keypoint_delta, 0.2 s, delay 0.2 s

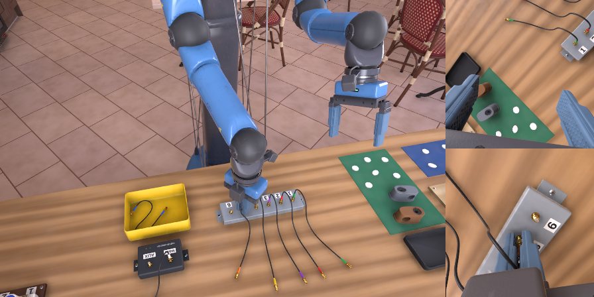R 50 651 428, 0 100 0, -80 0 60, 8. L 301 454 488, 5 90 -42, -65 35 67, 94. Camera 688, -1 71 70, 100 1 0

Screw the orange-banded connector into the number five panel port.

R500500500483501494517501505 L500500500
